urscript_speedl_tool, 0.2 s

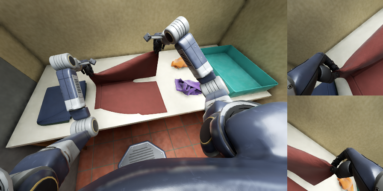R 75 349 549, -5 97 23, -19 -24 95, 0, tips 17 38 125, 21 53 126, 8 51 126, -13 47 121, -28 48 109. L -346 464 470, -2 100 9, 19 10 -98, 1, tips 14 -37 125, 22 -52 126, 5 -54 127, -12 -47 122, -28 -49 109. Base. Head -14 57. Camera 613, 0 84 54, 100 0 0

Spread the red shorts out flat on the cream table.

speedl(in_tool([0.049, 0.063, 0.018, -0.02, 0.02, -0.08]), a=5) # right
rq_move(255) # right
set_thumb([0.000, 0.000, 0.000]) # right
set_index([0.000, 0.000, 0.000]) # right
set_middle([0.000, 0.000, 0.000]) # right
set_ring([0.000, 0.000, 0.000]) # right
set_little([0.000, 0.000, 0.000]) # right
speedl(in_tool([-0.045, -0.032, 0.001, -0.02, 0.00, -0.08]), a=5) # left
rq_move(255) # left
set_thumb([0.000, 0.000, 0.000]) # left
set_index([0.000, 0.000, 0.000]) # left
set_middle([0.000, 0.000, 0.000]) # left
set_ring([0.000, 0.000, 0.000]) # left
set_little([0.000, 0.000, 0.000]) # left
set_base([-0.055, 0.005, -0.07])
set_head([0.00, 0.00])
